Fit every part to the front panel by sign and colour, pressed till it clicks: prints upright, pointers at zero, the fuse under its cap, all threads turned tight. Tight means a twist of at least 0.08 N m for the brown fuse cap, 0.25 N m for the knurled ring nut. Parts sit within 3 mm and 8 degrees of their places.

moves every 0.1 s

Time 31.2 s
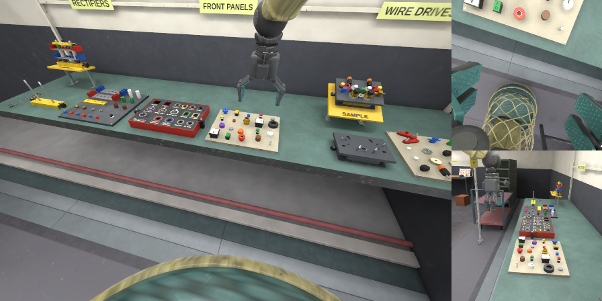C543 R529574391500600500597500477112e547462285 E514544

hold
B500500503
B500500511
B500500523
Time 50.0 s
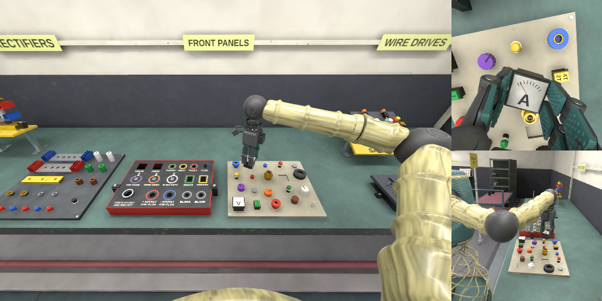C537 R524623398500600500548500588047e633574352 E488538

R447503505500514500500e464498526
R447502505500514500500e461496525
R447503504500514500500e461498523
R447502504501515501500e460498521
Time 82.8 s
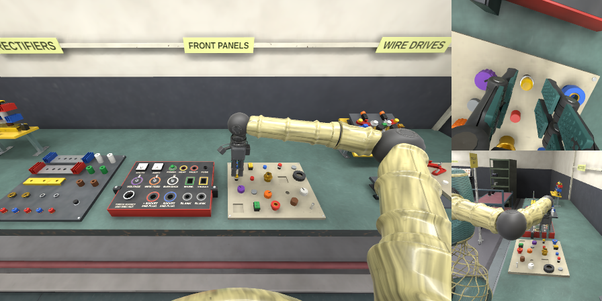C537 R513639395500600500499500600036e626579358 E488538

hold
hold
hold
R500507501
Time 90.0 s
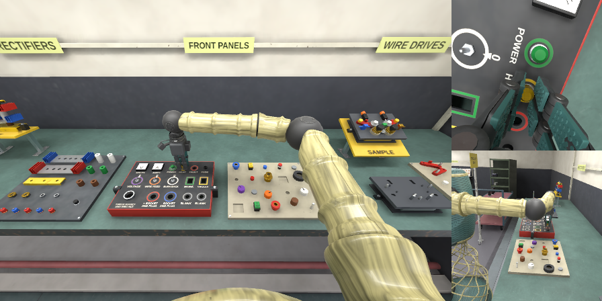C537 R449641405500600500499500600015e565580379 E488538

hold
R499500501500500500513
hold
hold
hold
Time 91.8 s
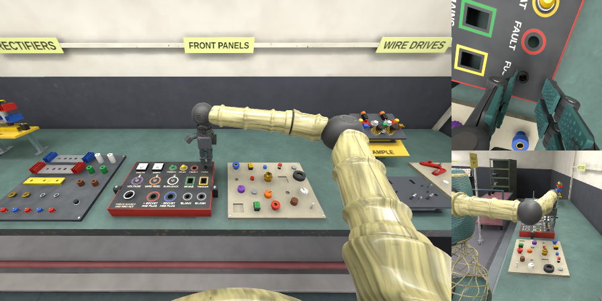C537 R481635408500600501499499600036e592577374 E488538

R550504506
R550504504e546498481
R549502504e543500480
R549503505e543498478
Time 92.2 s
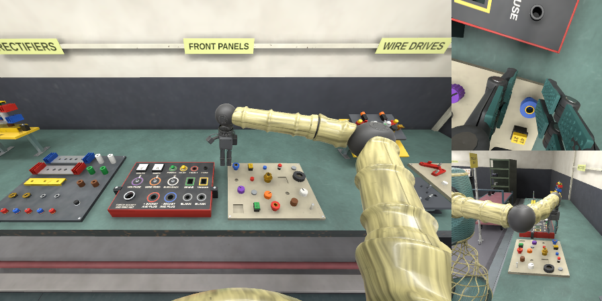C537 R503636410500600501499499600037e611578366 E488538

R549503505e541497477
R549502505e540499476
R549502505e538498474
R549503505e536496474
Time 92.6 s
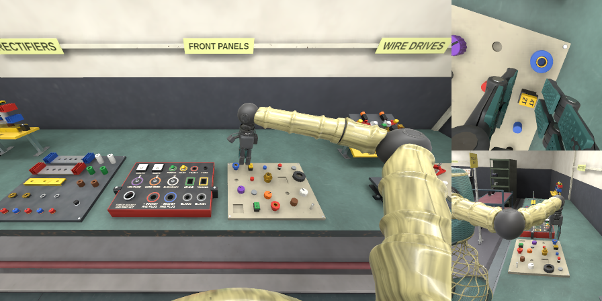C537 R525636411500600500499500600037e628578356 E488538

R549504504e535499473
R549502505e534500472
R549502505e534498470
R549503505e531499471
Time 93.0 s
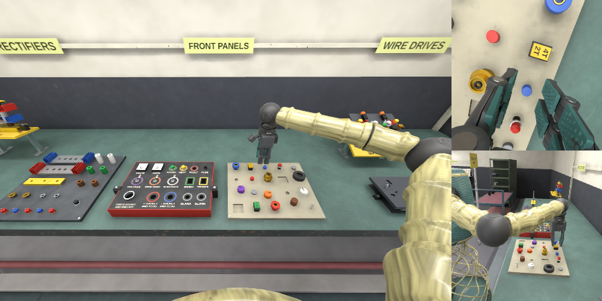C537 R547637413500600500499500600036e642578345 E488538

R548504505e528500471
R544504504
R537504503
R526506503
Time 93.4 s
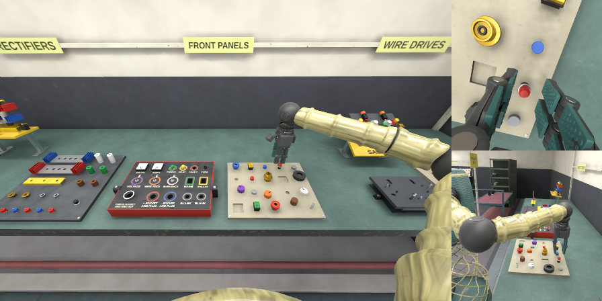C537 R565637415500600500499500600037e652578335 E488538

R515508502
R506506502
hold
hold
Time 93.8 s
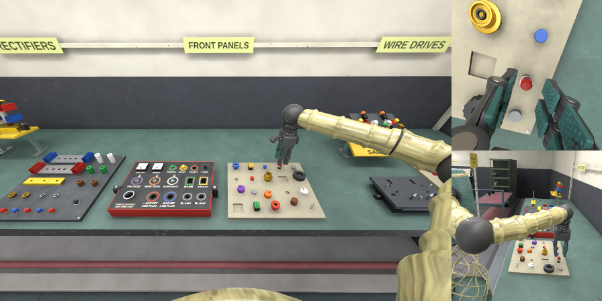C537 R568639415500600500499500600037e654578333 E488538

hold
hold
R499501501
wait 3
R499507501
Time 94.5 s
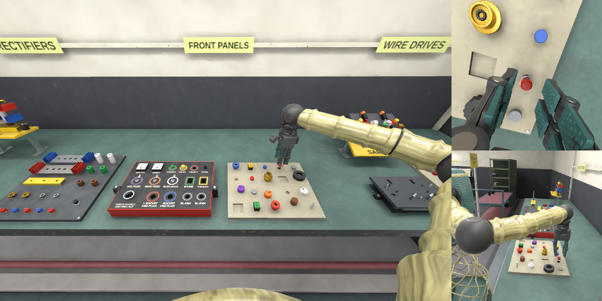C537 R568639415500600500499500600037e653578333 E488538

R499514501
R499516501
R499515501e503505495
R499512501e503506496
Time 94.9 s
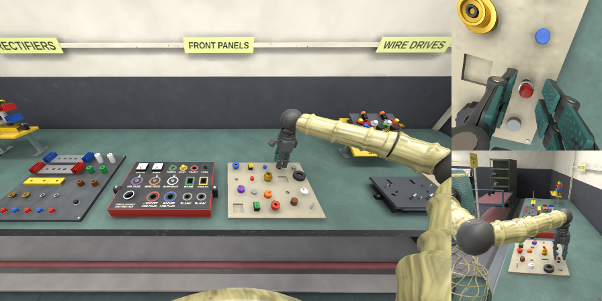C537 R568645415500600500499500600037e653580333 E488538

R500509501
hold
hold
R499501501500500500464
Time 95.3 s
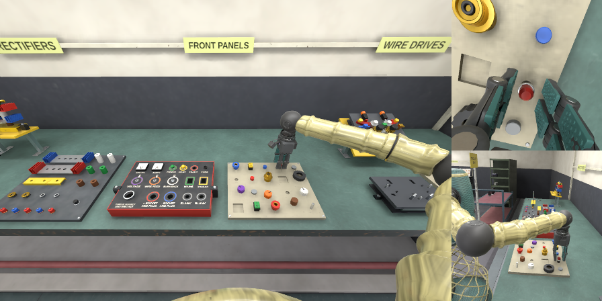C537 R568646415500600500499500600037e653581333 E488538

R499502501
hold
hold
hold
hold
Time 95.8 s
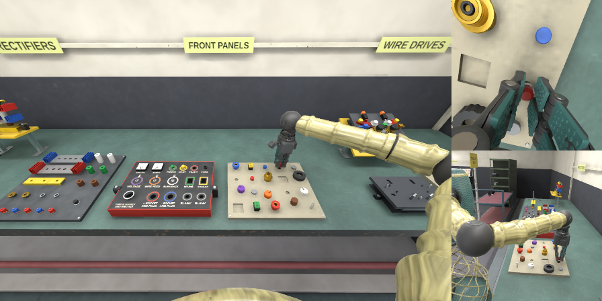C537 R568646415500600500499500600016e653581333 E488538

R499494501
R497486500
R485480499
R472480499
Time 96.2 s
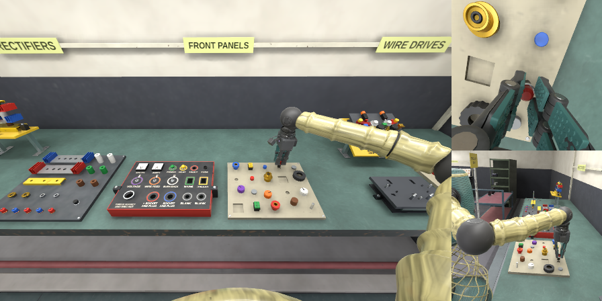C537 R565640415500600500500500600016e652579334 E488538

R460485498e485495517
R452491497e479498522
R449495497e477496523
R449497497e477496522
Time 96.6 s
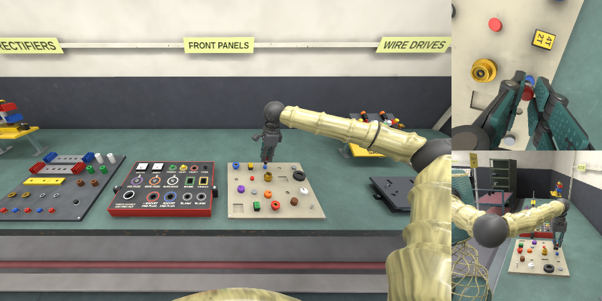C537 R546635413500600500499500600016e642577344 E488538

R449497497e475497522
R449497497e473496522
R449498497e471495522
R449497497e469497522
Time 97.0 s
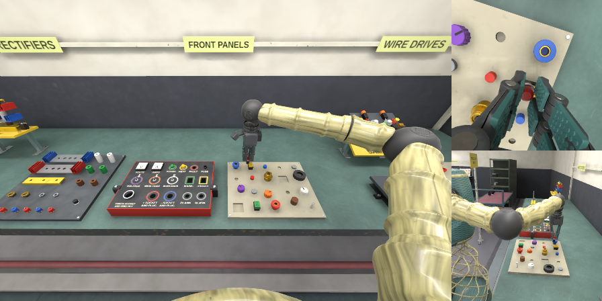C537 R523632411500600500500500600016e629575355 E488538

R448497496e466496522
R448498497e467496520
R449498497e465495519
R450497497e464495518
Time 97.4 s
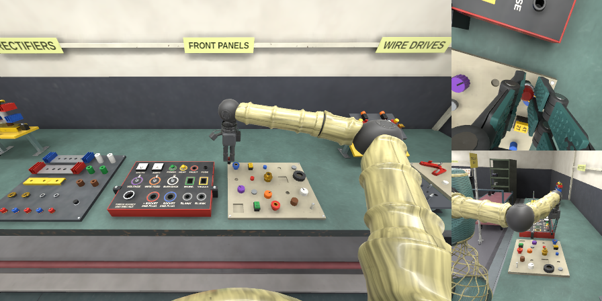C537 R501631409500600500499500600016e612575366 E488538

R449497496e462495517
R449497497e460493516
R449499496e461495514
R450498497e459496513
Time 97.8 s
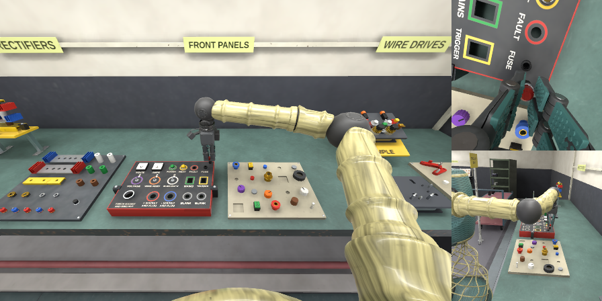C537 R479629407500600500499500600016e593573373 E488538

R455504497e465500510
R462509498e471499507
R477513499e482501504
R489513500e495503501
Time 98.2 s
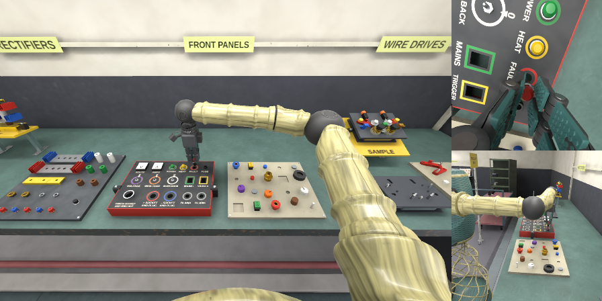C537 R463631405501600500499500600016e578574377 E488538

R497508501e501502500
Re504499499
hold
hold
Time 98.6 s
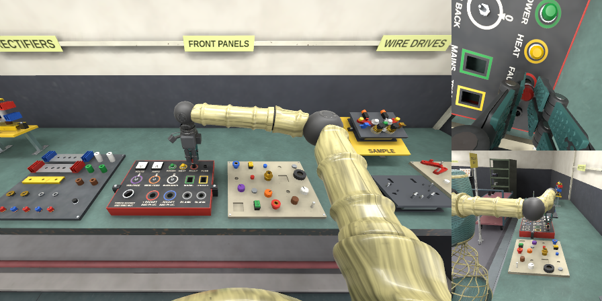C537 R462632405500600500499500600016e578574377 E488538

hold
hold
R500503501
hold
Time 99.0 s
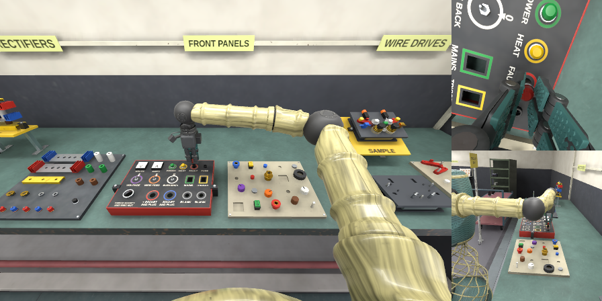C537 R462632405500600500499500600016e578574377 E488538

hold
hold
R499504500
R499507500
R500510501
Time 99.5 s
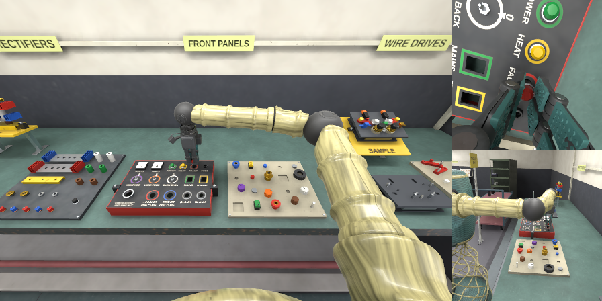C537 R462633405500600500499500600016e578574377 E488538

R500511501
R500508501
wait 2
R500506502
R500504502
